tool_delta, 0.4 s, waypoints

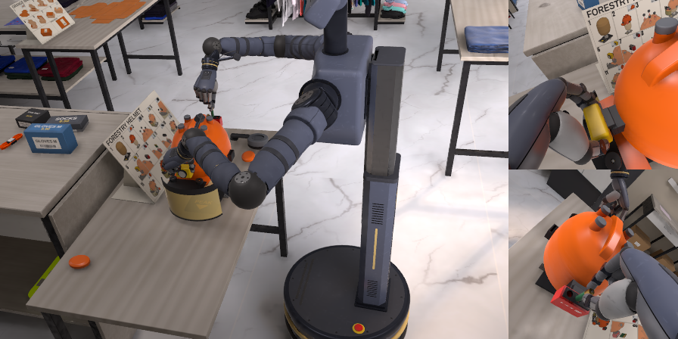R -239 866 1640, -4 100 -7, -25 -8 -96, 0, tips 15 38 124, 16 58 125, 7 45 62, -10 42 56, -22 42 51. L -320 927 1335, 11 93 36, 97 -1 -26, 47, tips 14 -17 124, 24 -79 125, 5 -79 125, -10 -43 56, -22 -42 51. Base. Camera 1163, -5 58 81, 100 9 0

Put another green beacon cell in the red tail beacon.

R499498506500500500501t501512496i502489495m500500500r500500501l501499501 L500500500500500500485t504454483i498524495m500525492r500500500l500500500 B500500500
